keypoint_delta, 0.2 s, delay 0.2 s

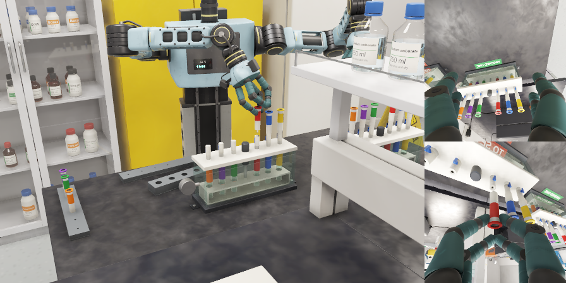R 128 347 1104, 46 82 -34, 62 -3 78, 9, tips 18 -14 130, 19 12 131, -19 5 128, -19 -6 128. L 491 322 1381, 5 97 -26, 98 0 18, 112, tips 19 66 131, 19 -66 131, -19 -66 131, -19 66 131. Base. Camera 615, -1 38 93, 100 3 0

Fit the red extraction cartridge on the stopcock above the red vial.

R499521499505501508493501493t500527485i500461471m500470477r500530478 L500500500499500499499500499 B500500500
